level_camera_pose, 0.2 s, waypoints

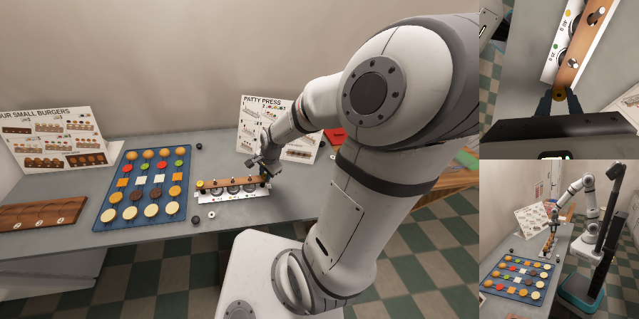R 108 580 373, 0 100 1, -57 -1 82, 28. Base. Head 15 52. Camera 685, 0 78 62, 100 0 0
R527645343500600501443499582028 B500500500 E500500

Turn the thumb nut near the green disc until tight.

R527645343500600501492499600014
